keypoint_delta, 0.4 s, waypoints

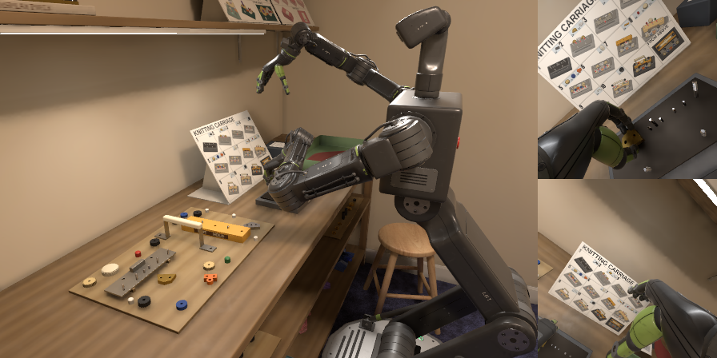R 13 189 1370, 0 100 0, -90 0 44, 96, tips 15 -12 123, 21 106 124, 4 106 125, -13 107 122, -28 104 102. L 24 517 1241, 0 100 0, 85 0 -53, 23, tips 15 -26 124, 24 -63 125, 6 -65 125, -10 -43 56, -22 -41 51. Base. Camera 574, -1 37 93, 100 1 0

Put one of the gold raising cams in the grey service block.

R500500500 L500506501488499507514499492t502483495i499508498m500508497r500500500l500500500 B500500500
